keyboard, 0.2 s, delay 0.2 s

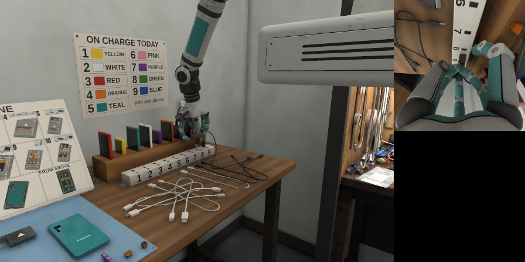R 8 256 1026, 17 96 23, -4 -23 97, 0, tips 0 -5 143, 48 -16 147, 4 6 143, -7 9 146, -10 -1 148. Base. Camera 354, 0 23 97, 100 1 0

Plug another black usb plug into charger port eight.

-
